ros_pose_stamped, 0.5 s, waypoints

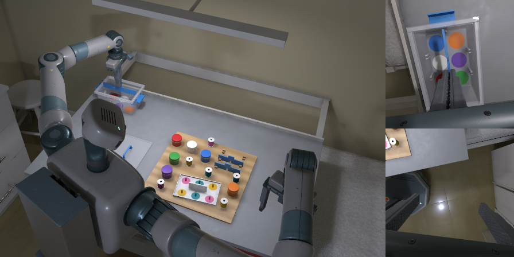R 334 -502 363, 0 0 -100, 0 -100 0, 128. L 648 593 128, 1 0 -100, -94 -34 0, 3. Base. Camera -430 -724 1431, 57 44 -69, 64 -77 4
right_pose: {position: {x: 0.3336, y: -0.5018, z: 0.3628}, orientation: {x: -1.000, y: 0.000, z: 0.001, w: 0.000}}
right_gripper: {position: 0.1280}
left_pose: {position: {x: 0.6482, y: 0.5926, z: 0.1277}, orientation: {x: -0.820, y: 0.572, z: -0.003, w: 0.000}}
left_gripper: {position: 0.0027}
base: {forward: 0.0000, left: 0.0000, turn_left: 0.000}

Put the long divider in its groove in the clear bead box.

right_pose: {position: {x: 0.3337, y: -0.5016, z: 0.3628}, orientation: {x: -1.000, y: 0.000, z: 0.001, w: 0.000}}
left_pose: {position: {x: 0.6481, y: 0.5926, z: 0.1026}, orientation: {x: -0.819, y: 0.573, z: -0.002, w: 0.000}}
left_gripper: {position: 0.0003}
